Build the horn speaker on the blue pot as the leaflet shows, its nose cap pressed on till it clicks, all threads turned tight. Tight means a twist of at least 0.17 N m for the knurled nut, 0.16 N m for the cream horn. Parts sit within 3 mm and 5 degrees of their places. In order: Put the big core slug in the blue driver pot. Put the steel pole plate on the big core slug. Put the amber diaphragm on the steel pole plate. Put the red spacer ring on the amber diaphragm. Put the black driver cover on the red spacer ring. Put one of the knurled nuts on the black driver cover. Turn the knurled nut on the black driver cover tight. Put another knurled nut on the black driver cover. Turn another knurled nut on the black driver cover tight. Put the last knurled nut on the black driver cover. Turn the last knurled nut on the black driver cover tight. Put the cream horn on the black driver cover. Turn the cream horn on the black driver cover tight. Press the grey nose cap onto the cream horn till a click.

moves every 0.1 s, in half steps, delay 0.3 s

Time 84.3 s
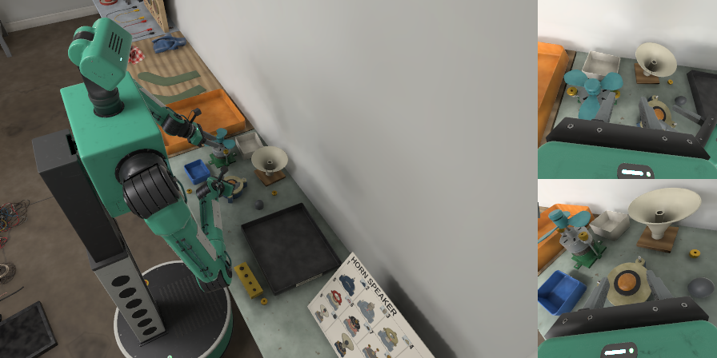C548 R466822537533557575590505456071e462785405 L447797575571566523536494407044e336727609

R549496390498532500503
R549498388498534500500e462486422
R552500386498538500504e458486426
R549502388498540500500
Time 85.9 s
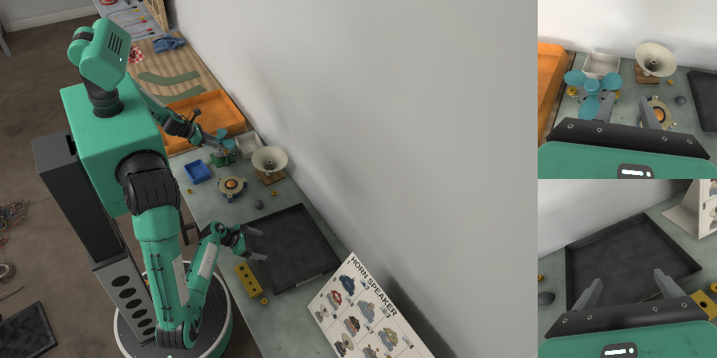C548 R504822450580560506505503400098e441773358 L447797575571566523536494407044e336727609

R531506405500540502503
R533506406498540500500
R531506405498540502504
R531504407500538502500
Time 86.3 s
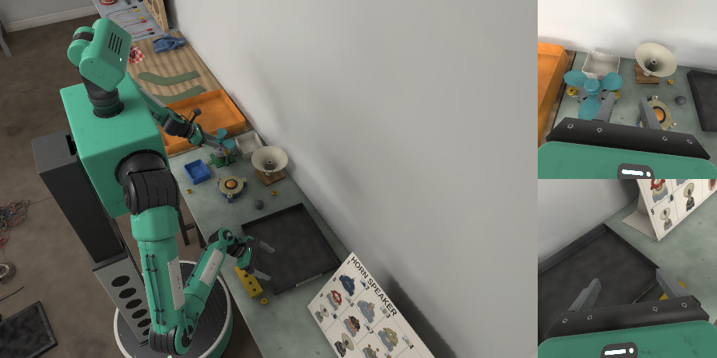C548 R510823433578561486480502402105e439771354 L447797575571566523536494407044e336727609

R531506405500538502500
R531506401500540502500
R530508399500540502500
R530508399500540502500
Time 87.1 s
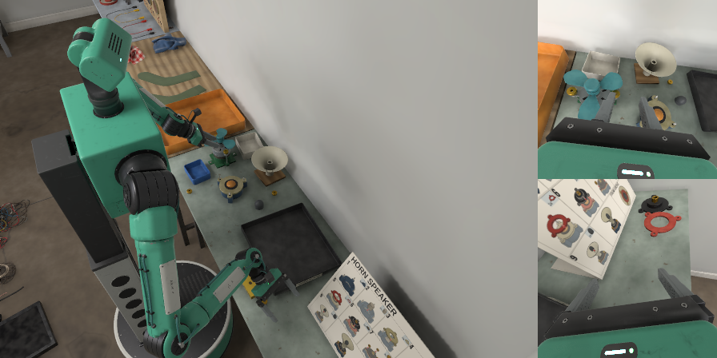C548 R524826392556563446430501428109e438768351 L447797575571566523536494407044e336727609

R535512392500534500500
R537514390500532502500
R535514394500528502500e522500503
R536512398500524500500
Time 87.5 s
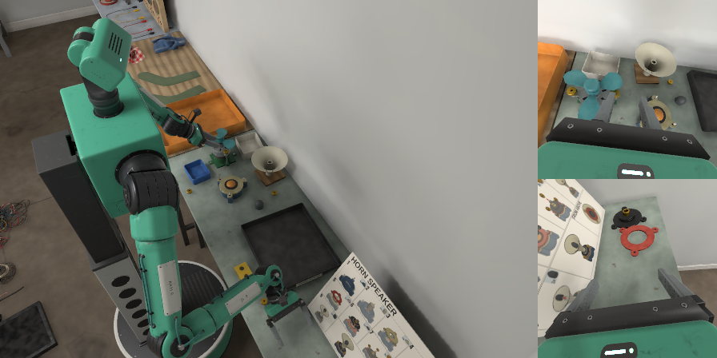C548 R533829367537564432412500452109e441767350 L447797574571566523536494407044e336727609

R531512405500520500500
R526508427500512500500
R516506454
R507502479
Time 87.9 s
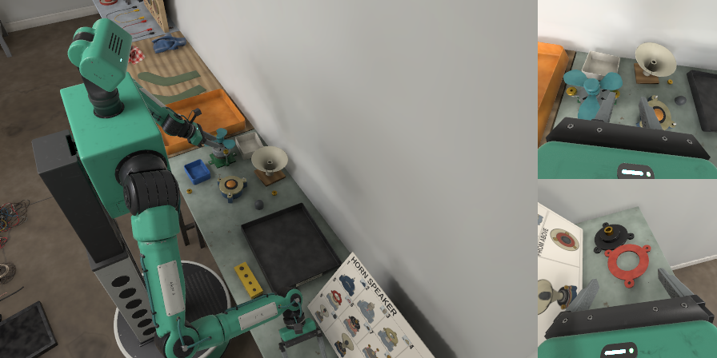C548 R540831348526564428406500466109e446766350 L447797574571566523536494407044e335727609

hold
hold
R498498500
hold
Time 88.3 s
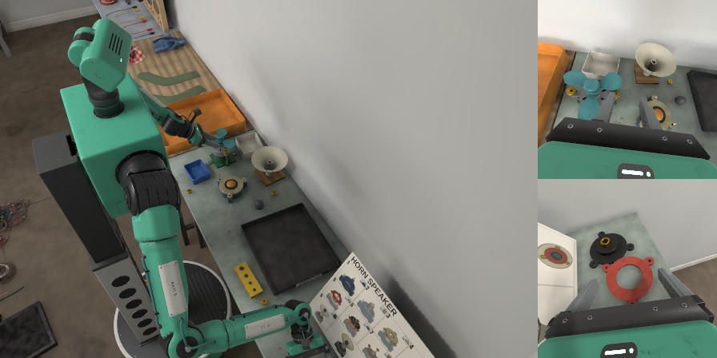C548 R542832342525564427405500468109e447765349 L447797574571566523536494407044e335727609

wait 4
R498498502
hold
hold
hold
R502512488
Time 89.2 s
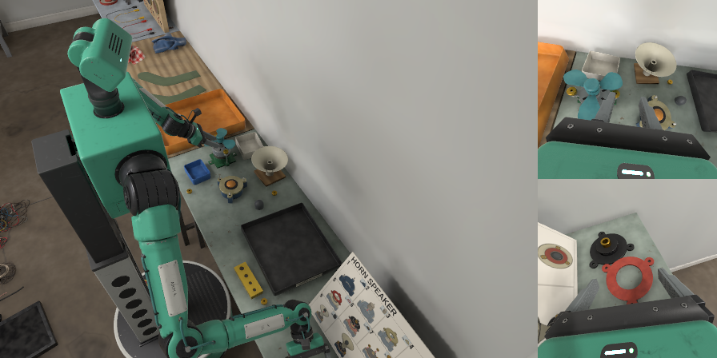C548 R542832342525564427405500468109e447765349 L447797574571566523536494407044e336727609

R505526476502502500500
R505532474
R507528479
R504524484
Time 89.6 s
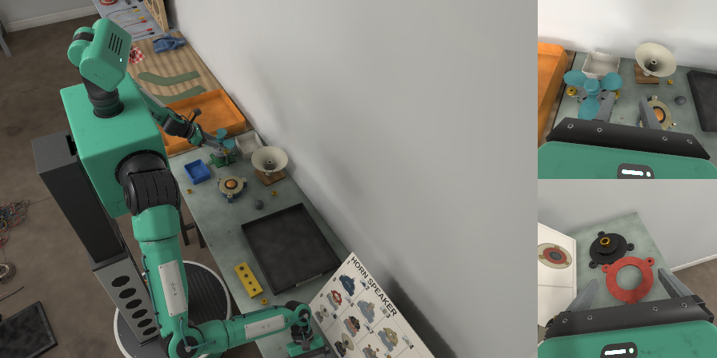C548 R543835340524564427405500468109e448766349 L447797574571566523536494407044e336727609

R502518488
R499510494
hold
hold
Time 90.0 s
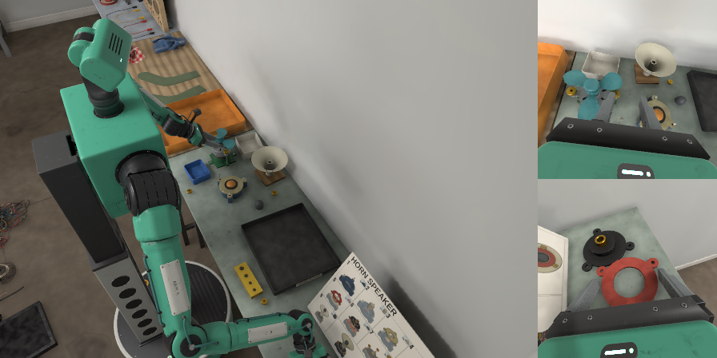C548 R544840336524564427405500469109e450766351 L447797574571566523536494407044e336727609

R498498502500500500460
R498498500500500500460
R498498500500500500460
R498498500500500500490
R498498500500500500490
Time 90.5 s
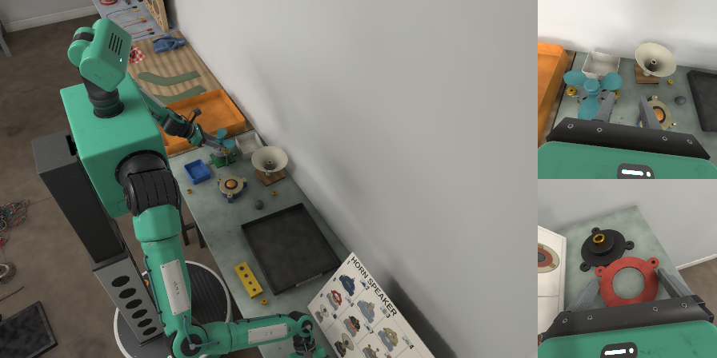C548 R544841336524564427405500469105e450767351 L447797574571566523536494407044e335727609

R498498500500500500490
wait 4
R494478511
R491456525
R484442540500496498500
R478440556500492498500
R469450579500480500500
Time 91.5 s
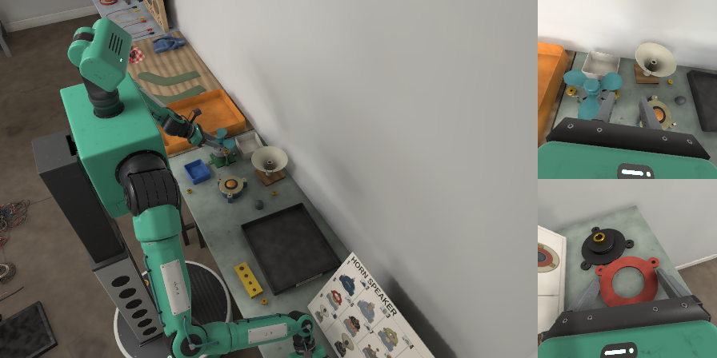C548 R543838338524565427405500469105e448766350 L447797574571566523536494407044e335727609

R463468596500470500500
R460480604500464500500e467498493
R462482606500462500500
R465484598500460500500
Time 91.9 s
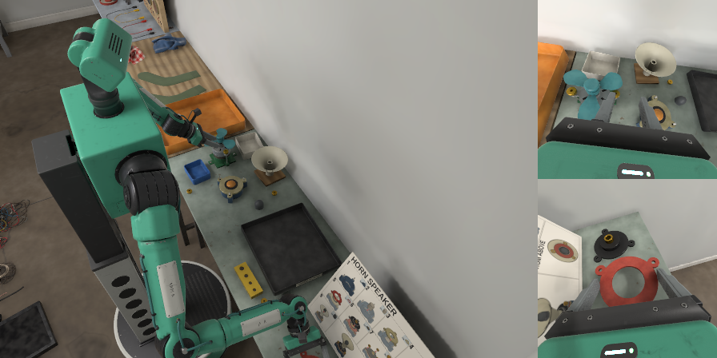C548 R538828351531565430409500459105e443763346 L447797574571566523536494407044e335727609

R467486592500460498500
R468490589500460500500
R470490587500460500500
R471490583500460500500
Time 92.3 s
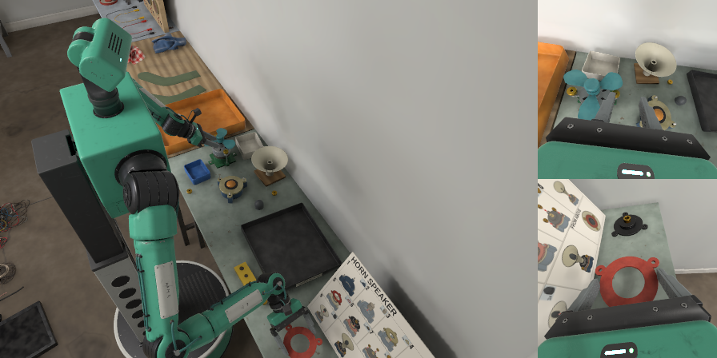C548 R531824373549564442424500436105e438762344 L447797575571566523536494407044e336727609

R471490581502460500500
R473492579502460500500
R473492579500458498500
R471492577500460498500
